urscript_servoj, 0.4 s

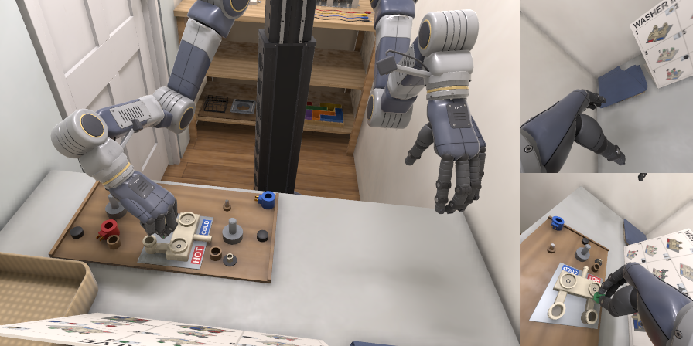R joints 51 41 -22 71 53 -104 -78, 481 -382 90, 1 0 -100, 50 86 1, 0, tips 15 40 124, 23 53 125, 6 50 124, -10 41 59, -22 41 53. L joints -14 51 -2 89 -7 -103 11, 582 80 256, 2 -1 -100, -100 2 -2, 96, tips 15 12 123, 21 -106 124, 4 -106 125, -13 -107 122, -28 -104 102. Torso joints 602. Base. Camera 965 -286 657, -73 15 -67, 17 99 4
servoj([0.8902, 0.7080, -0.3764, 1.2375, 0.9326, -1.8167, -1.3613]) # right
rq_move(255) # right
set_thumb([0.015, 0.040, 0.124]) # right
set_index([0.023, 0.053, 0.125]) # right
set_middle([0.006, 0.050, 0.124]) # right
set_ring([-0.010, 0.041, 0.059]) # right
set_little([-0.022, 0.041, 0.053]) # right
servoj([-0.2475, 0.8939, -0.0384, 1.5546, -0.1195, -1.7975, 0.1981]) # left
rq_move(0) # left
set_thumb([0.015, 0.012, 0.123]) # left
set_index([0.021, -0.106, 0.124]) # left
set_middle([0.004, -0.106, 0.125]) # left
set_ring([-0.013, -0.107, 0.122]) # left
set_little([-0.028, -0.104, 0.102]) # left
set_torso([0.602])
set_base([0.000, 0.000, 0.0000])

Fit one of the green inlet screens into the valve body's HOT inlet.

servoj([0.9032, 0.8451, -0.4080, 0.9983, 0.9818, -1.9085, -1.6563]) # right
set_thumb([0.015, 0.042, 0.123]) # right
set_index([0.023, 0.051, 0.124]) # right
set_middle([0.006, 0.049, 0.124]) # right
set_ring([-0.011, 0.041, 0.059]) # right
set_little([-0.021, 0.040, 0.054]) # right
servoj([-0.2469, 0.8935, -0.0383, 1.5559, -0.1192, -1.7987, 0.1972]) # left
set_base([0.000, 0.000, -0.0001])
